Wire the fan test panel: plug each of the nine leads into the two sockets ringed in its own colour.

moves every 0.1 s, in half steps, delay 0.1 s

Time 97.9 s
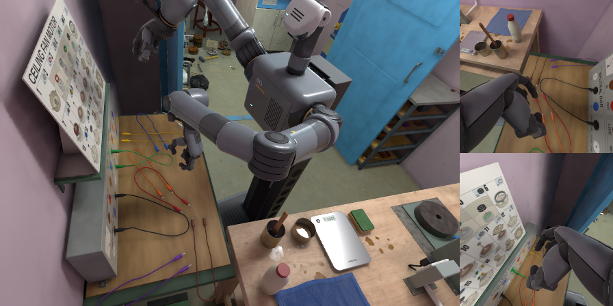C548 R448603427466585460462526589018t518522608i526571609m506544575r487540567e488567508 L480671390444583497430454554019t517478607i526429609m506456575r487460567e538599341

hold
hold
L499500502
B500500497
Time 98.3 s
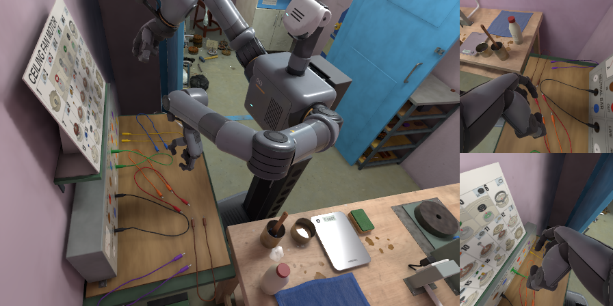C548 R449603426466585460462526589018t518522608i526571609m506544575r487540567e488567508 L481671390444583497429455554019t517478607i526429609m506456575r487460567e538599341

B500500487
B500500473
B500500458
R500500506 B499500447
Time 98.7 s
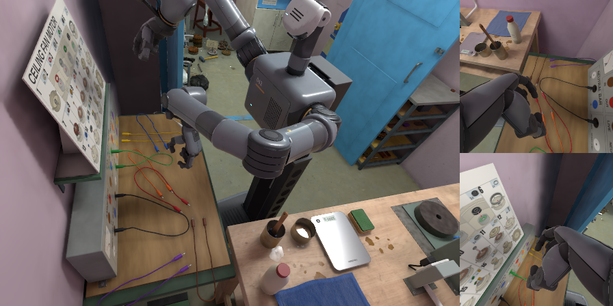C548 R448603432464585462466526591018t518522608i526571609m506544575r487540567e492567514 L478671395444583500432454558019t517478607i526429609m506456575r487460567e531599344

R500500508 L498500506 B499500438
L500500506 B499500431
R501498502 L501498502500502500500 B499500426
B499500424
